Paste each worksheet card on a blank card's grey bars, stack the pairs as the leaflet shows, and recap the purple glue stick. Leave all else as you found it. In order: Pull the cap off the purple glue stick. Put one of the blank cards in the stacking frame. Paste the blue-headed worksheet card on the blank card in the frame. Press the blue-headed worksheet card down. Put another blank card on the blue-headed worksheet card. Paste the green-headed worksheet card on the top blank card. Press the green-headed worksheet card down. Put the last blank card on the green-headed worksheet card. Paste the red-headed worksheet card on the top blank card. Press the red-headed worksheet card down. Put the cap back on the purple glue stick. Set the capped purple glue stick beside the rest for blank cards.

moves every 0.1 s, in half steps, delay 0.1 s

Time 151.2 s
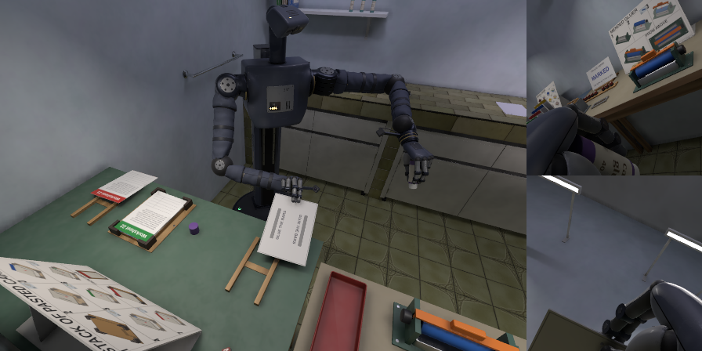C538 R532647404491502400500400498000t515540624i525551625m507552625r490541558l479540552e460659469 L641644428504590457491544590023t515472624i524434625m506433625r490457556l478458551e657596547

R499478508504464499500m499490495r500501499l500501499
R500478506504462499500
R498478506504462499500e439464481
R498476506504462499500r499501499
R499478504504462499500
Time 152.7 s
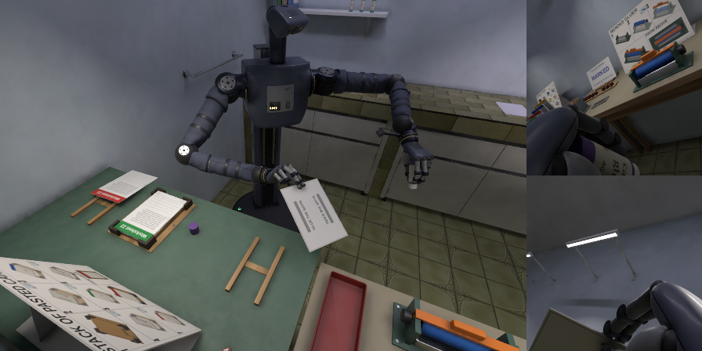C538 R535635408559512420505401489000t515540624i523552626m506552625r490542556l478541551e427639462 L641644428504590457491544590023t515472624i524434625m506433625r490457556l478458551e657596547

B501500491
B503500480
R498500499 L497500497 B504500469
B506500459
B507500450
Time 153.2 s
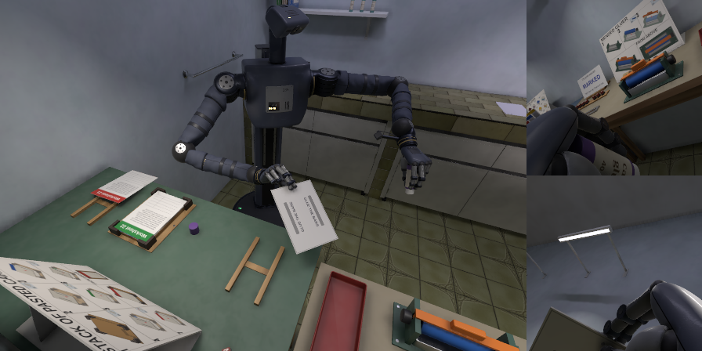C538 R525635405553512416505401488000t515540624i523552626m506552625r490542556l478541551e423639466 L633644418501590456497544590023t515472624i524434625m506433625r490457556l478458551e657596538

R497500501 B508500442
R497500501 L498498499 B508499435
B509499429
B510499425
R498500499 L498500499 B511499422
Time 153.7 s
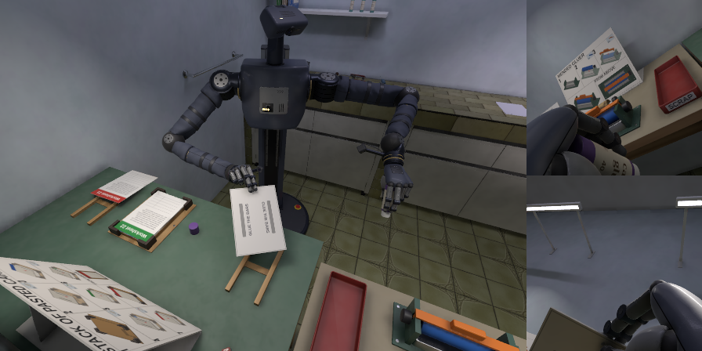C538 R491635403532512406502401488000t515540624i523552626m506552625r490542556l478541551e407639485 L599643389491590457518544588023t515472624i524434625m506433625r490457556l478458551e651596503

B511499420
B511499420
B511499422
R499498502t502517494 L499498502 B510499424
B510499428
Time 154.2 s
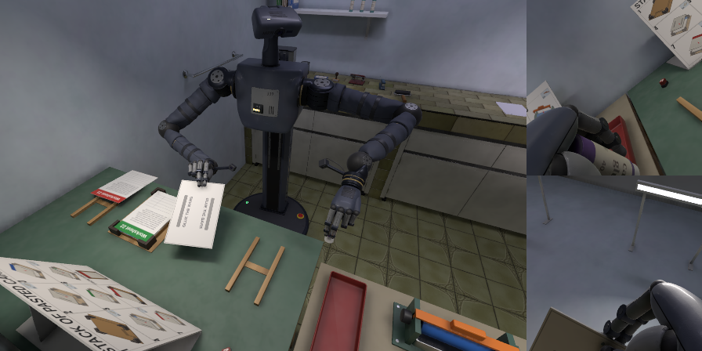C538 R450635410503512401498401488000t515540624i523552626m506552625r490542556l478541551e393639514 L548644366479590462543543579023t515472624i524434625m506433625r490457556l478458551e632597459

B509499433
B508499441
B507500448
L504498501 B506500457
B504500466
